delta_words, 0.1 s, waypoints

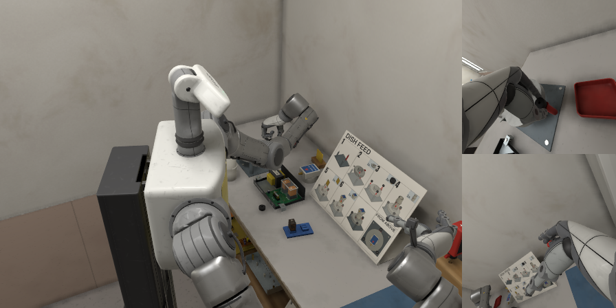R 409 729 805, -10 24 97, 99 12 7, 104, tips 9 -10 133, 25 112 135, 7 113 135, -11 113 131. L 141 1073 1717, 0 100 0, 92 0 -38, 12, tips 15 -30 134, 16 -70 135, 7 -47 80, -11 -43 71. Base. Camera 1165, -2 55 83, 100 4 0

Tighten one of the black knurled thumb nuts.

R right 1 tipaway 0 L right 0 tipaway 0 close 12t501485496i502513496m500500497r500500497 B501499500
